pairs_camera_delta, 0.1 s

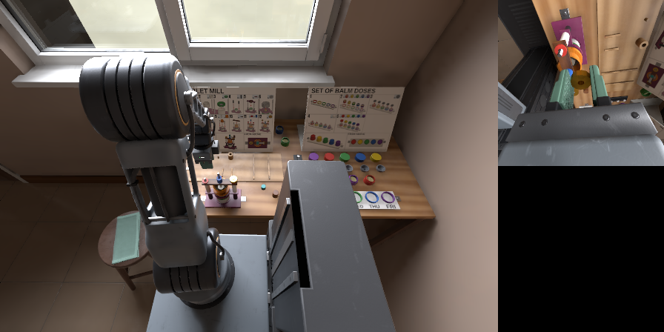R -145 -16 744, 0 58 82, -2 -82 58, 27. Base. Head -89 54. Camera 1547, 0 -58 -81

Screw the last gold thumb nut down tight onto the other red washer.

position x=-11 y=+16 z=-18 rotation rx=-0.1 ry=-7.5 rz=-10.4 grip=-10 | base forward=+0 left=+0 turn_left=+0.0
